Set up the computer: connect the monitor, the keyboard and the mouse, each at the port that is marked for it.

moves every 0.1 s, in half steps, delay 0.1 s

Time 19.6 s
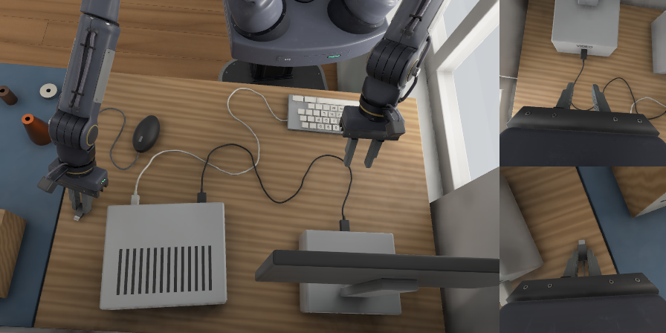C568 R420723307484588456406500533016e451633399 L573686323498588453400500504035e609600412

R523440516500488500500
R541426525500484500500
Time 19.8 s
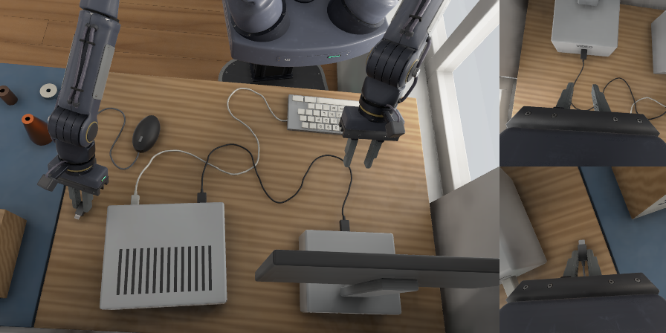C568 R422719308486588455405500530016e451632400 L573686323498588453400500504035e609600412

R559432530500482500500
R576456532500482500500
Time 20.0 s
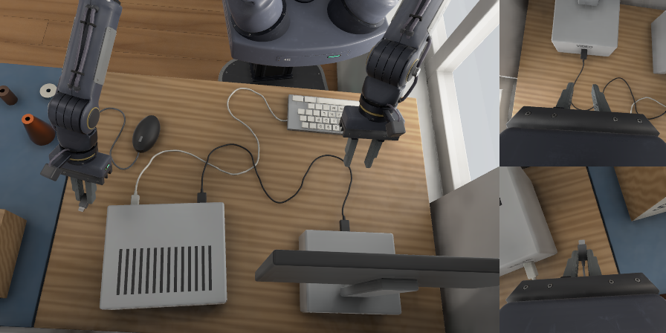C568 R427711311489588454403500524016e453626404 L573686323498588453400500504035e609600412

R591480533500482500500
R597490534500482500500
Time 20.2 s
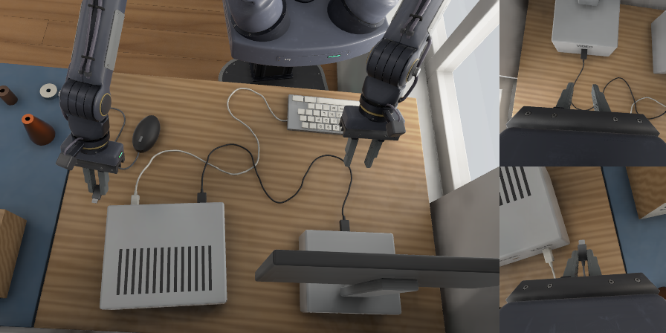C568 R438708315492588453401500516016e457618410 L573686323498588453400500504035e609600412

R600492533500482500500
R599502526501480498500
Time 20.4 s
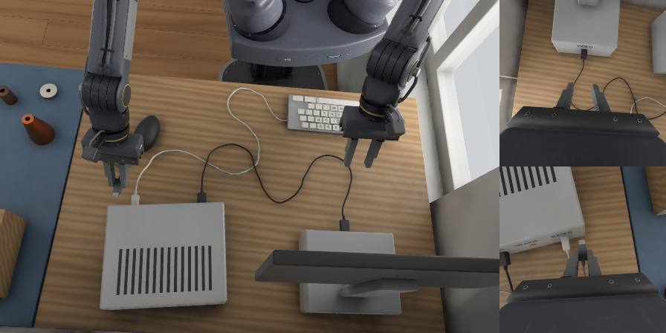C568 R446707318494588453401499511016e458615411 L573686323498588453400500504035e609600412

R599512517501480498500
R586522499500484500500e510502480
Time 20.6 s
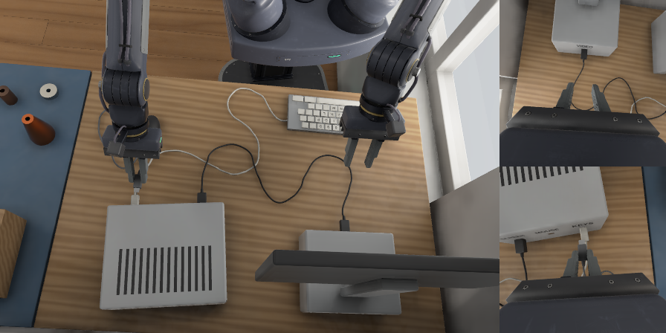C568 R457708320498588453400500503016e461612413 L573686323498588453400500504035e609600412

R568528485500490500500
R547522479
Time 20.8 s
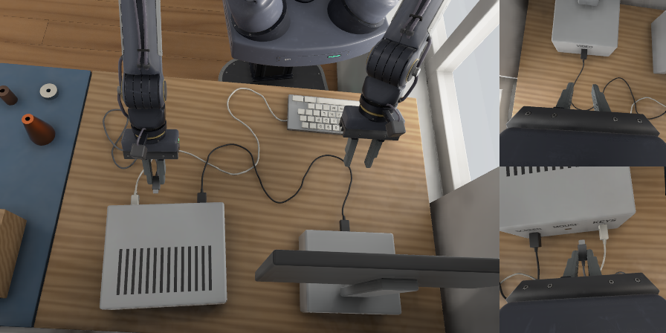C568 R467712319501588453400500497016e463612409 L573686323498588453400500504035e609600412

R528510480500498500500
R512504490
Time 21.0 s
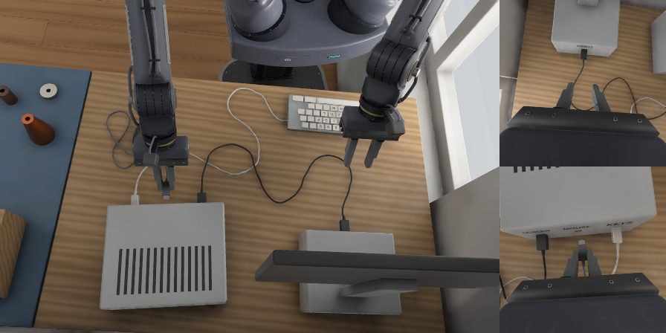C568 R470713316502588453400500496016e464613406 L573686323498588453400500504035e609600412

R503500499
hold
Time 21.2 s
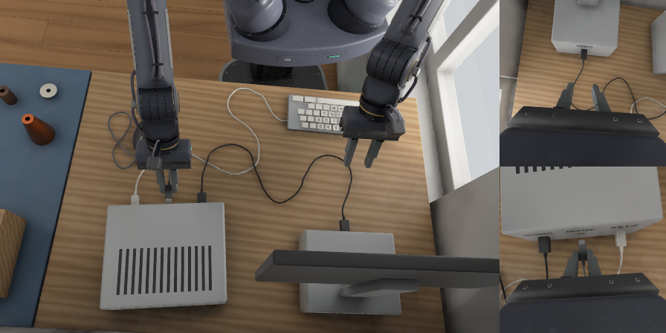C568 R471713316502588453400500496016e464614406 L573686323498588453400500504035e609600412

hold
R502498492
R501498485
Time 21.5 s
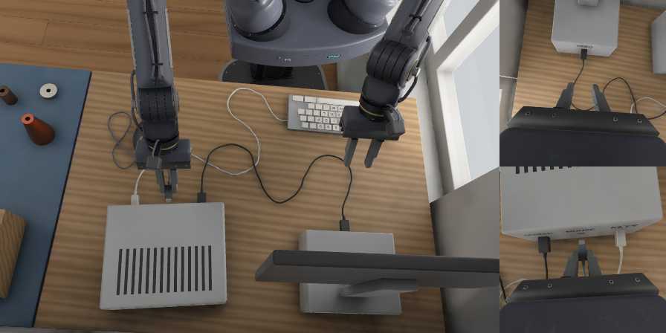C568 R470713316502588453400500496016e464614406 L573686323498588453400500504035e609600412

R502498483
R501496485
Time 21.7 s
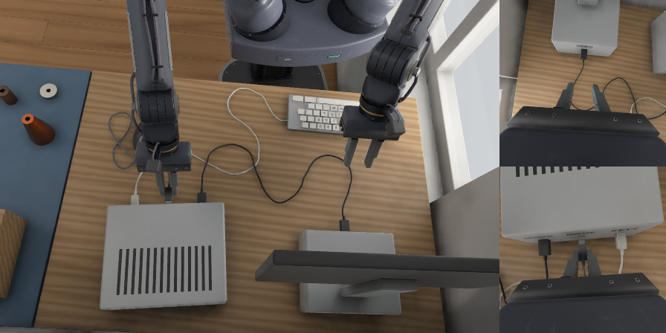C568 R471714314502588453400500496016e464615404 L573686323498588453400500504035e609600412

R501496485
R502498483
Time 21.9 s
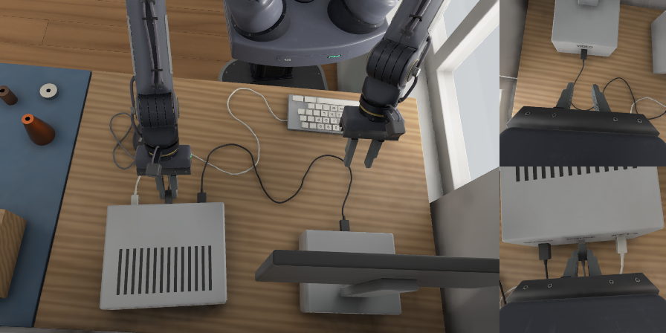C568 R471713312502589454400500496016e464616403 L573686323498588453400500504035e609600412

R502498479
R501498476
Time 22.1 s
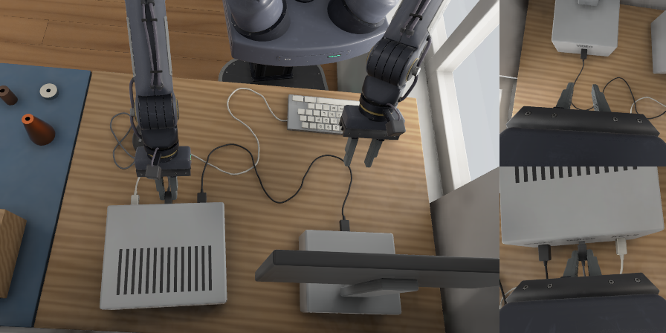C568 R471713312502589455400500496016e464616402 L573686323498588453400500504035e609600412

R500498478
hold
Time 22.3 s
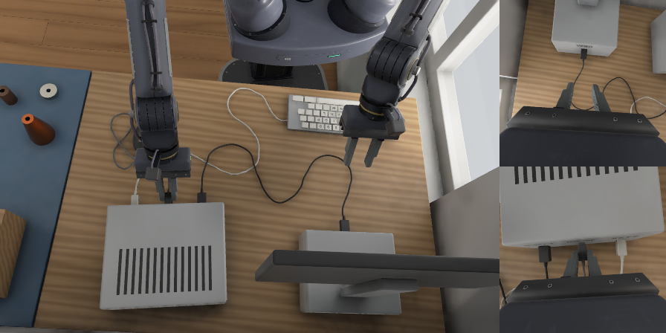C568 R471713311502589455400500496016e464617401 L573686323498588453400500504035e609600412

hold
hold
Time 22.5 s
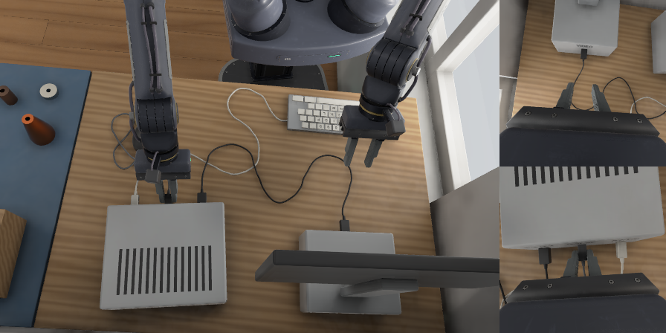C568 R471713310502589455400500496016e464617401 L573686323498588453400500504035e609600412

R500498496
R502498505
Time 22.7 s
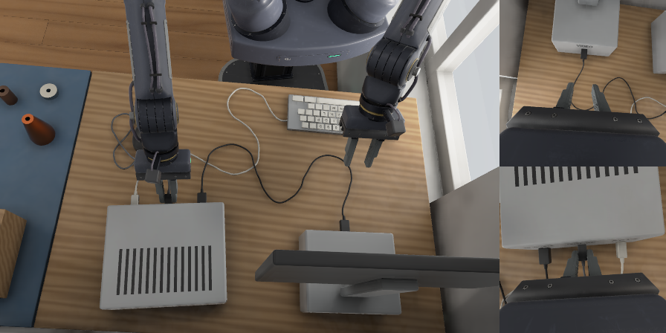C568 R471713310502589455400500496016e464617401 L573686323498588453400500504035e609600412

R501498507
hold
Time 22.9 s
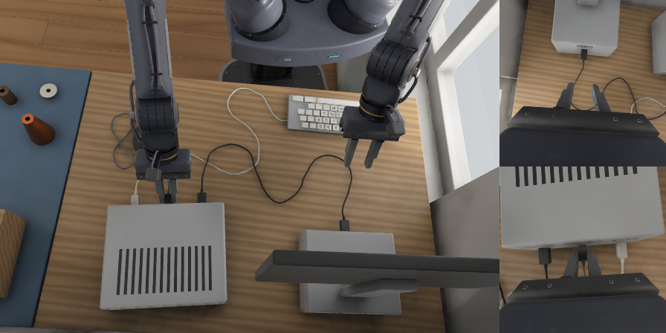C568 R471713310502588453400500496016e464616402 L573686323498588453400500504035e609600412

hold
R503498504500500500515
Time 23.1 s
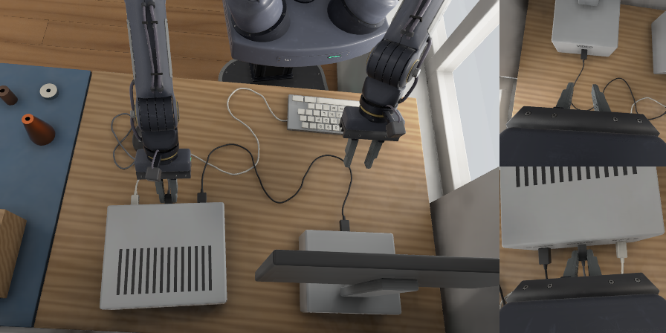C568 R471713310502588453400500496016e464616402 L573686323498588453400500504035e609600412

R501496503
hold
hold
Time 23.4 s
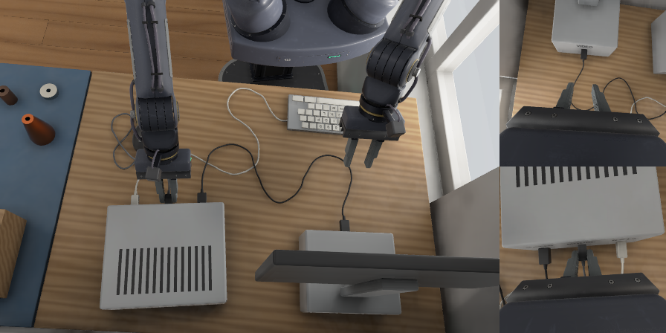C568 R471713310502588453400500496017e464616402 L573686323498588453400500504035e609600412

hold
R502498501
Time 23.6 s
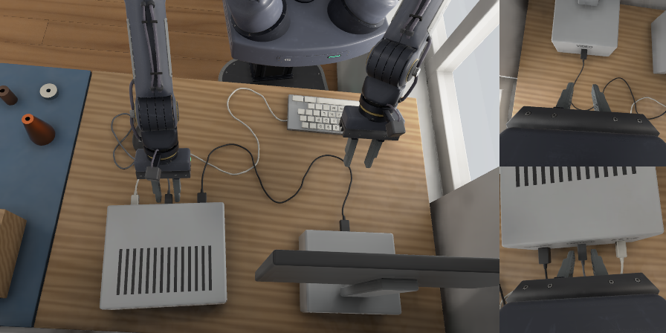C568 R470713311502588453400500496031e464616402 L573686323498588453400500504035e609600412

hold
hold
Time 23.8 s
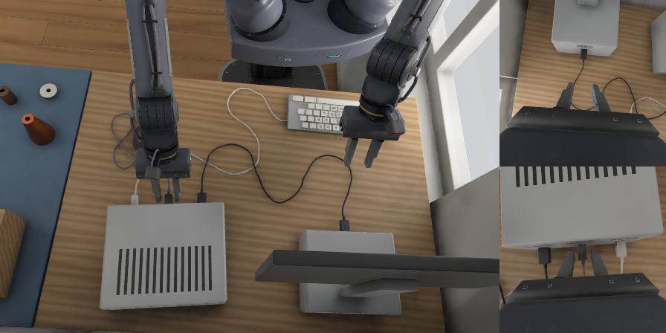C568 R471713311502588453400500496031e464616402 L573686323498588453400500504035e609600412

hold
R502470514
R502442528
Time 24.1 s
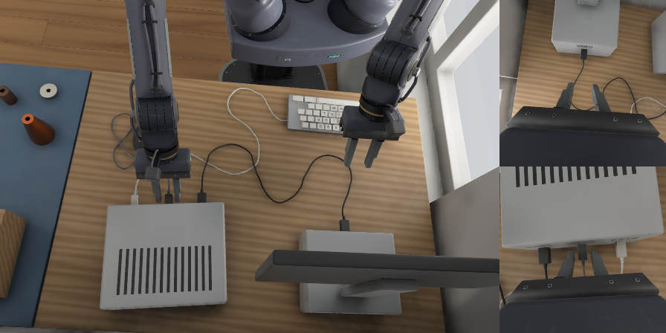C568 R471713311502588453400500496031e464615404 L573686323498588453400500504035e609600412

R501430547
R499434564
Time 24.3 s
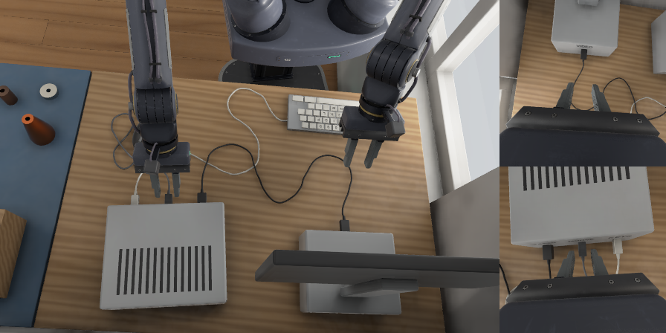C568 R471705314502588453400500497031e466610410 L573686323498588453400500504035e609600412

R499434573
R500440576
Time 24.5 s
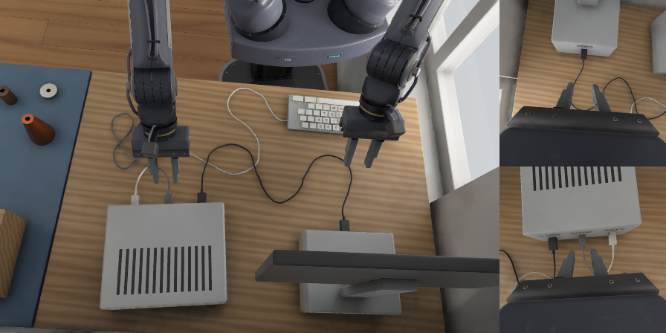C568 R470698322501588453400500497031e468604419 L573686323498588453400500504035e609600412

R500448567
R500456558
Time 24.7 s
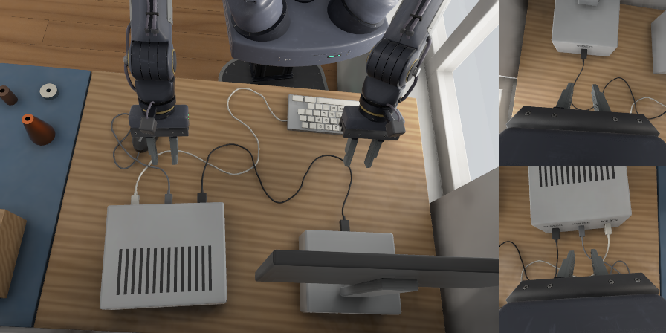C568 R470693328501588453400500497031e470602423 L573686323498588453400500504035e609600412

R500466545
R502478528
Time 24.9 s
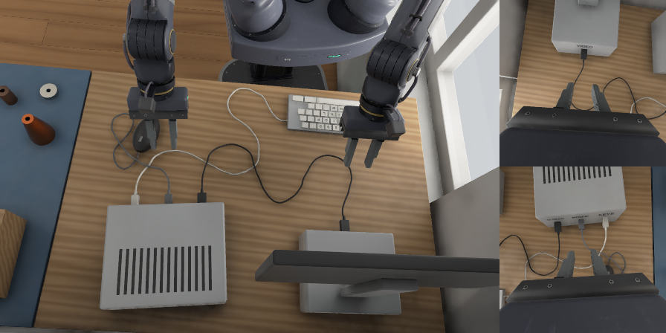C568 R470688336501588453400500497031e477597432 L573686323498588453400500504035e609600412

R500488513
hold
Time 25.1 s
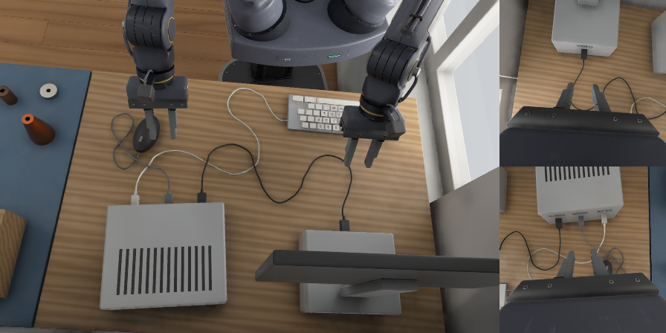C568 R470686338502588453400500496031e478596433 L573686323498588453400500504035e609600412

R501498503
hold
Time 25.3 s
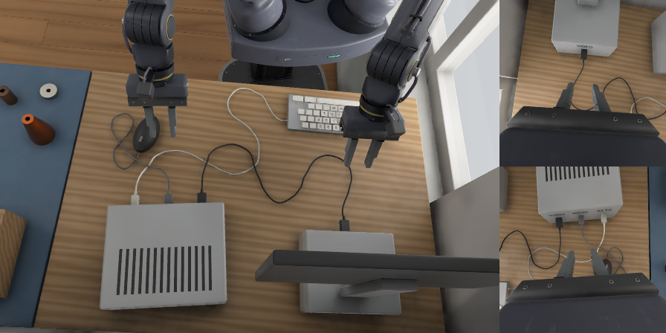C568 R470686338502588453400500496031e478596434 L573686323498588453400500504035e609600412

R505500498500500500506
R520516479
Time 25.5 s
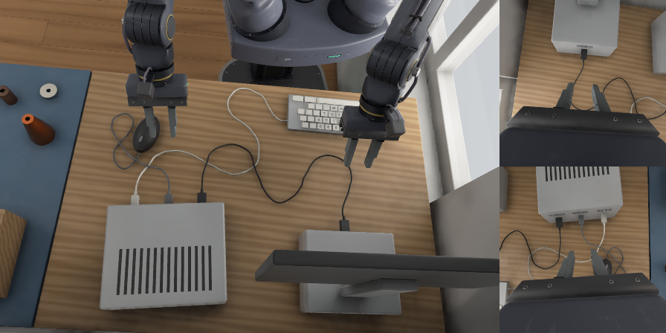C568 R470686338502588453400500496031e478596433 L573686323498588453400500504035e609600412

R537532458
R551544443
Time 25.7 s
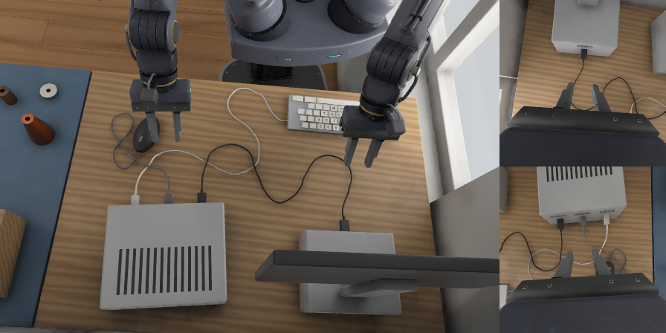C568 R474690333502588453400500496037e474598428 L573686323498588453400500504035e609600412

R558550435e465540419
R559554431
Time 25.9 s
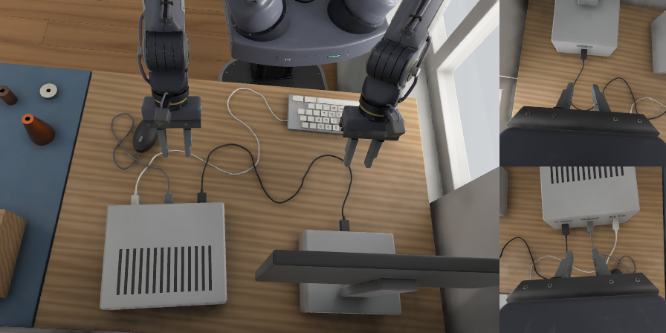C568 R480695326502589454400500496037e470603420 L573686323498588453400500504035e609600412

R557554432
R545558442
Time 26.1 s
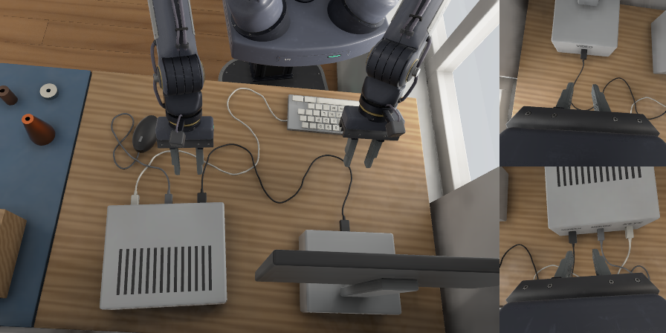C568 R484700320502588453400500496037e469605415 L573686323498588453400500504035e609600412

R528560458
R514550473
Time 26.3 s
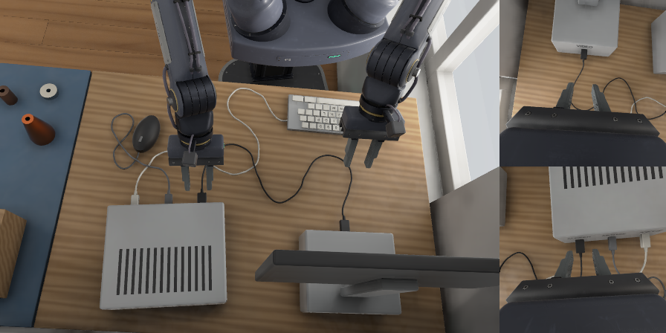C568 R489709313502588453400500496037e470611402 L573686323498588453400500504035e609600412

R505534487
R500514496
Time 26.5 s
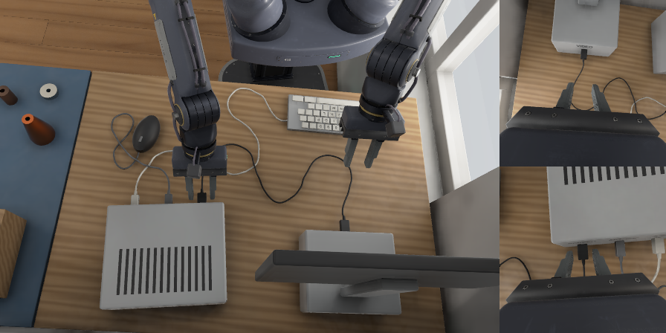C568 R490712311502588453400500497037e470613400 L573686323498588453400500504035e609600412

R500502500
hold
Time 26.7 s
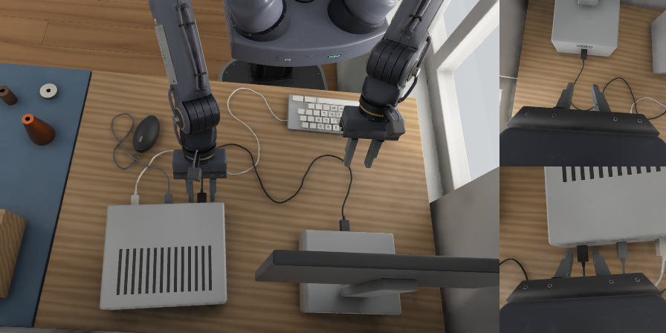C568 R489714311502588453400500496037e470614398 L573686323498588453400500504035e609600412

hold
R501498503500500500463
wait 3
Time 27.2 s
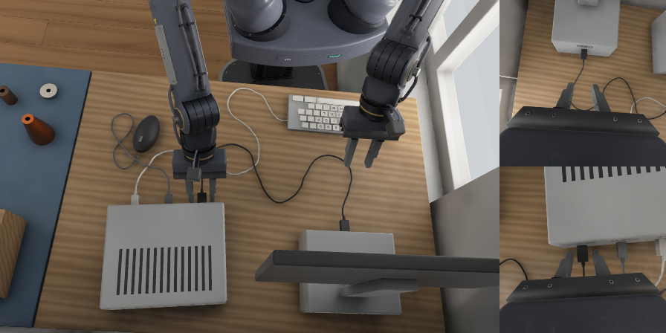C568 R489714311502588453400500496036e470614398 L573686323498588453400500504035e609600412

hold
hold
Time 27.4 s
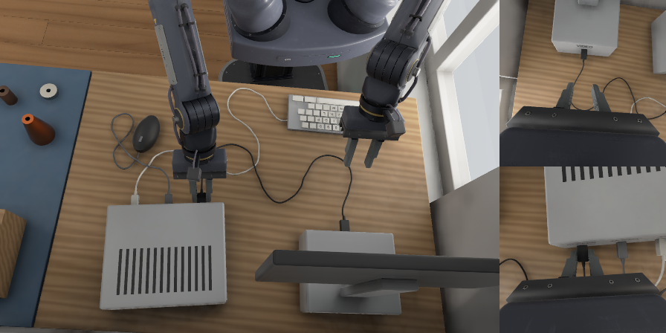C568 R489714311502588453400500496020e470614398 L573686323498588453400500504035e609600412

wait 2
R502496496
R503496490
